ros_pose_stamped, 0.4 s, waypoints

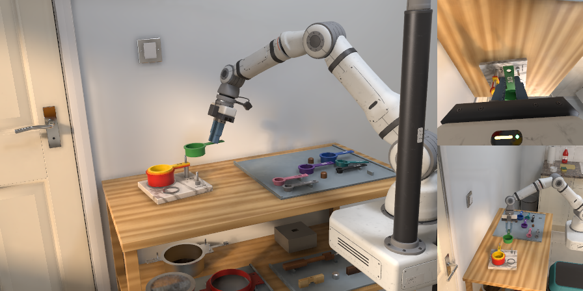R 610 367 162, -5 38 -92, -99 -11 0, 19. Base. Camera -833 854 571, 91 -32 -27, -34 -94 -6
pose: {position: {x: 0.6095, y: 0.3667, z: 0.1615}, orientation: {x: -0.731, y: 0.653, z: 0.148, w: 0.130}}
gripper: {position: 0.0190}
base: {forward: 0.0000, left: 0.0000, turn_left: 0.000}

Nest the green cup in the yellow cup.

pose: {position: {x: 0.6508, y: 0.4688, z: 0.1455}, orientation: {x: -0.737, y: 0.646, z: 0.150, w: 0.130}}
gripper: {position: 0.0110}
base: {forward: -0.0001, left: 0.0000, turn_left: 0.000}
